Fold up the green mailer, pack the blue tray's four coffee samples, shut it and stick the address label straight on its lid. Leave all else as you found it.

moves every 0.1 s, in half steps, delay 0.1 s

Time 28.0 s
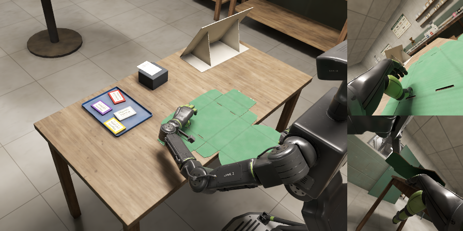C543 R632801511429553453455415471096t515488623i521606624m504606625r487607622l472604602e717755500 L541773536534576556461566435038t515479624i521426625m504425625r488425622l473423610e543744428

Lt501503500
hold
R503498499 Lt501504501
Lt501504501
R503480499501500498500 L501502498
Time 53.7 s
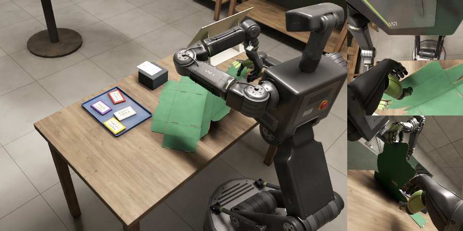C543 R601760604437559449455419463030t515524625i521569626m504569625r488570621l472572609e689748585 L596719551462592508410461518037t515479625i521426625m504427625r487428622l473425609e527688530

Lt500495500i500507500m500505500r500506500l500505500
Lt500495500i500507500m500505500r500506500l500505500
Lt500495500i500506500m500505500r500506500l500505500
Lt500495500i500507500m500505500r500506500l500505500
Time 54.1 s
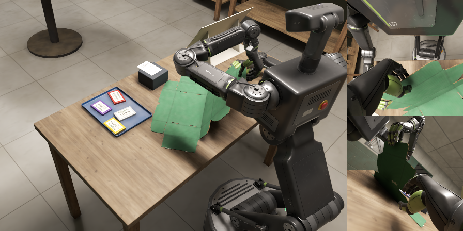C543 R601760604437559449455419463030t515524625i521569626m504569625r488570621l472572609e689748585 L596719551462592508410461518023t515472625i521434626m504434625r487435622l472433609e527688530

Lt500494500i500506500m500505500r500506500l500504500
Lt500494500i500507500m500505500r500506499l500504500
Lt500494500i500507500m500505500r500506499l500504500
Lt500494500i500507500m500505500r500506500l500504500
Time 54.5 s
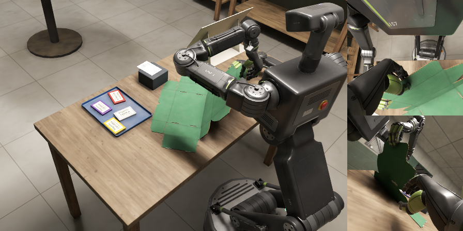C543 R601760604437559449455419463030t515524625i521569626m504569625r488570621l472572609e689748585 L596719551462592508410461518007t515465625i521443626m504441625r487444622l472439609e527688530

Lt500494500i500506500m500505500l500504500
Lt500499499m500505500r500499500l500505500
Lt501489496i499507497m500502499r500503499l500509500
Lt503474489i498514494m500504497r501504498
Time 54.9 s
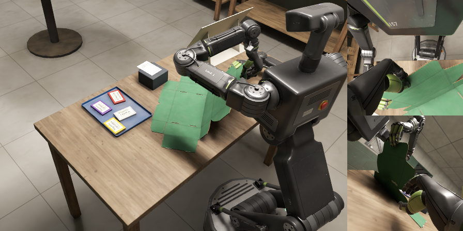C543 R601760604437559449455419463030t515524625i521569626m504569625r488570621l472572609e689748585 L596719551462592508410461518000t515463625i522448626m504447626r487446622l472445609e527688530

Lt505462480i498520490m501507495r501505498l501504500
Lt505459478i498521490m501508496r501505498l502503499
Lm501507496l503504499
L499498496t505462478i498523489
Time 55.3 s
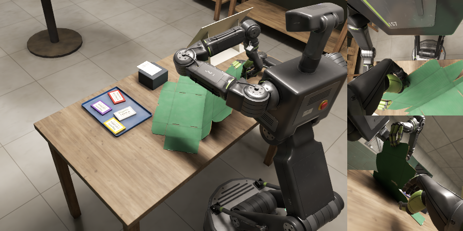C543 R601760604437559449455419463030t515524625i521569626m504569625r488570621l472572609e689748585 L596719551461592508410461519000t515460624i520448626m504448624r488448622l471448610e527688530

hold
Ll502504498
hold
hold
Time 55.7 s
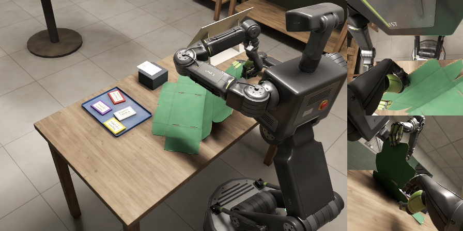C543 R601760604437559449455419463030t515524625i521569626m504569625r488570621l472572609e689748585 L596719551461592508410461519000t516460624i522448626m505448624r488448622l472449610e527687530

B499500501
B490500506
B476499515
B461499524
B450498530
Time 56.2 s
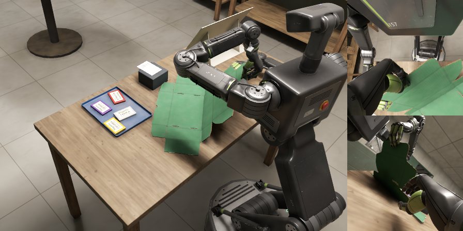C543 R601760600439559447455419462030t515524625i521569626m504569625r488570621l472572609e690748583 L597719548462592506410461517000t516460624i522448626m505448624r488449622l472449609e529687524

B444498533
B445498534
B451498531
Lt504463479m500506497r501505498l503503499 B461498525
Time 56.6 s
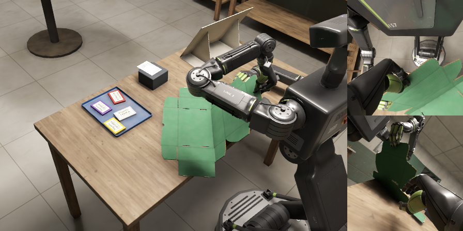C543 R605759575444559442459419457030t515524625i521569626m504569625r488570621l472572609e694748568 L606718522461592504409460508000t516460624i522448626m505448624r488449622l472449609e540687494

B475499516
hold
L494500505501498498500
hold
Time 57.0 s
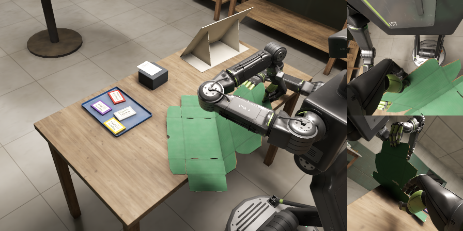C543 R608759564447559439462419455030t515524625i521569626m504569625r488570621l472572609e696748561 L612718511460592502408460503000t516459624i522448626m505448624r488449622l473449609e546688479

hold
hold
hold
hold
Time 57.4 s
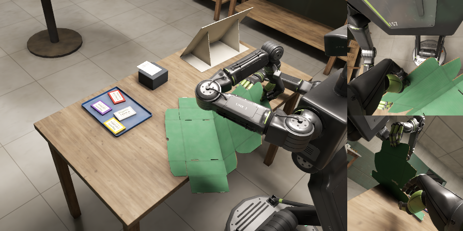C543 R607760565447559439461419456030t515524625i521569626m504569625r488570621l472572609e696748562 L610719512461592501408461503000t516459624i522447626m505448624r488449622l473450609e546688479

hold
hold
hold
hold
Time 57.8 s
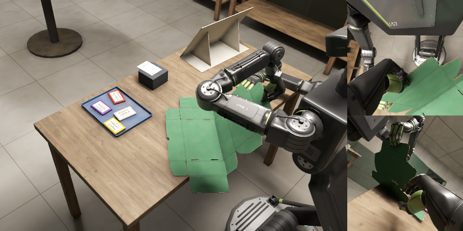C543 R607760565447559439461419456030t515524625i521569626m504569625r488570621l472572609e696748562 L610719512461592501408461503000t516459624i522447626m505448624r488449622l473450609e546688479

L520494536500482500500
L537488575500466500500i497524488m500505498l501502499
L540490594501458498500
L528494599503454499500
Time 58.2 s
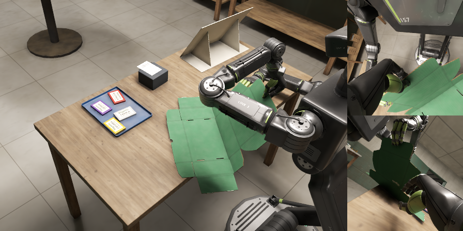C543 R607760565447559439461419455030t515524625i521569626m504569625r488570621l472572609e697748562 L614718520461592496408461491000t516459624i522447626m505448624r488449622l473450609e550686485

L513496598502450501500
L499496598502448501500
L482498597503446499500
L466498594503444499500
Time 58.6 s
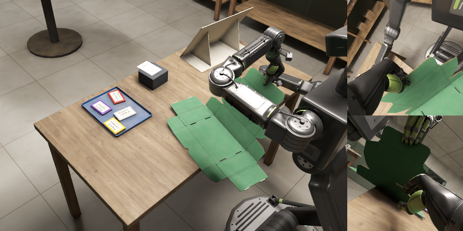C543 R607760565447559439461419456030t515524625i521569626m504569625r488570621l472572609e697748562 L618717538464592483416461464000t516459624i521447626m505448625r488450621l473451609e559682494

L450498587502444501500
L437498579502444501500e515484511
L426496569504444501500e506484502
L415496557504444501500
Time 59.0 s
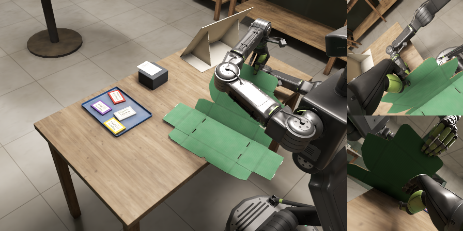C543 R607760565447559439461419456030t515524625i521569626m504569625r488570621l472572609e697748562 L608717560476592469441461430000t516459624i521447626m505448625r488450621l473451609e563680498

L407498544502446501500
L400498531502446501500
L397498520502448501500
L398498510502450501500
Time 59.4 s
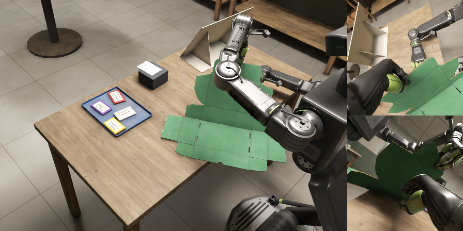C543 R607760565447559439461419456030t515524625i521569626m504569625r488570621l472572609e697747561 L589717570490592462474461412000t516459624i521447626m505448625r488450621l473450609e563679497

L398498499499450502500
L398496491499450502500e481490479
L399496481501450503500
L408498473502456501500t503464480i498525488m500504498
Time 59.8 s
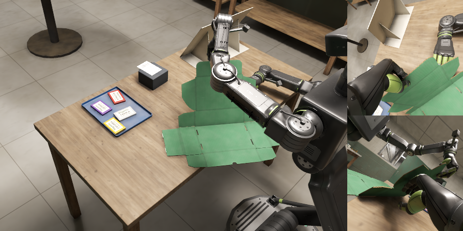C543 R607760565447559439461419456030t515524625i521569626m504569625r488570621l472572609e697748561 L570717571503592460505460408000t516459624i521447626m505448625r488450621l473450609e559678493

L441498480501472503500
L482498490499490502500
hold
Rm500501501
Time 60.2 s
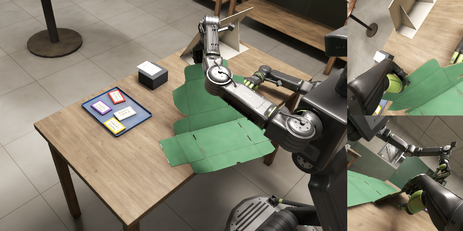C543 R607760565447559439461419456030t515524625i521569626m504569625r488570621l472572609e697748561 L554717568513592463528461412000t516460624i521448626m505448625r488449622l472449610e554678489

hold
hold
Rm500501500 L464504474502476501500
L430508451502454501500
